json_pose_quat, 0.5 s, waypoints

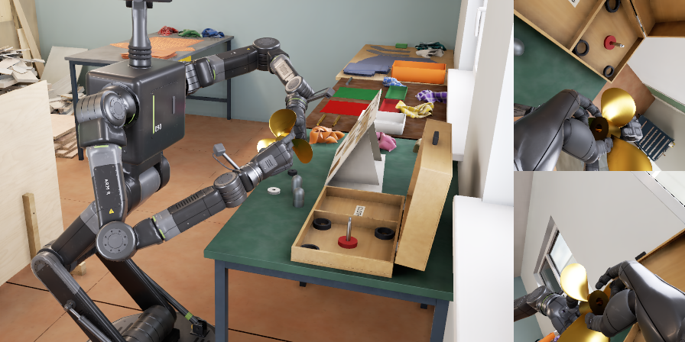R 436 14 1069, -1 100 7, 84 -3 54, 28, tips 16 17 124, 19 75 126, 6 45 63, -10 43 56, -22 42 51. L 437 52 1066, -8 -100 4, -28 6 96, 20, tips 17 -24 124, 17 -71 126, 6 -45 63, -10 -43 56, -22 -42 51. Base. Camera 875 -1418 1556, -32 88 -36, 94 34 2
{"right": {"position": [0.436, 0.014, 1.069], "rotation": [0.353, -0.320, -0.602, -0.641], "gripper": 0.028, "thumb": [0.016, 0.017, 0.124], "index": [0.019, 0.075, 0.126], "middle": [0.006, 0.045, 0.063], "ring": [-0.010, 0.043, 0.056], "little": [-0.022, 0.042, 0.051]}, "left": {"position": [0.437, 0.052, 1.066], "rotation": [0.718, 0.680, -0.125, 0.074], "gripper": 0.020, "thumb": [0.017, -0.024, 0.124], "index": [0.017, -0.071, 0.126], "middle": [0.006, -0.045, 0.063], "ring": [-0.010, -0.043, 0.056], "little": [-0.022, -0.042, 0.051]}, "base": [0.000, 0.000, 0.000]}

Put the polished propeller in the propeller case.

{"right": {"rotation": [0.353, -0.321, -0.602, -0.640], "gripper": 0.042, "thumb": [0.014, 0.008, 0.124], "index": [0.015, 0.085, 0.126], "middle": [0.006, 0.043, 0.073], "ring": [-0.010, 0.042, 0.064], "little": [-0.022, 0.041, 0.057]}, "left": {"position": [0.437, 0.052, 1.068], "rotation": [0.719, 0.679, -0.126, 0.075], "gripper": 0.005, "thumb": [0.021, -0.055, 0.113], "index": [0.020, -0.037, 0.112], "ring": [-0.010, -0.044, 0.056]}}
